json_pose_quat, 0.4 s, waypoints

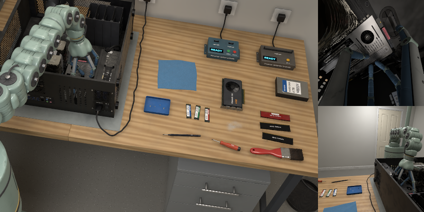R 629 248 67, 12 -13 -98, 70 -69 18, 25, tips 0 -18 190, 109 -35 186, 11 15 191, -11 15 191, -108 -35 187. Camera -50 -851 1504, 45 43 -78, 77 -62 10
{"arm": {"position": [0.629, 0.248, 0.067], "rotation": [0.083, 0.920, 0.383, 0.030], "gripper": 0.025, "thumb": [0.000, -0.018, 0.190], "index": [0.109, -0.035, 0.186], "middle": [0.011, 0.015, 0.191], "ring": [-0.011, 0.015, 0.191], "little": [-0.108, -0.035, 0.187]}}

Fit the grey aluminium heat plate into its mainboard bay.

{"arm": {"position": [0.628, 0.248, 0.074], "gripper": 0.029, "thumb": [0.000, -0.022, 0.191], "index": [0.108, -0.035, 0.186], "middle": [0.012, 0.017, 0.191], "ring": [-0.012, 0.017, 0.191], "little": [-0.108, -0.035, 0.186]}}
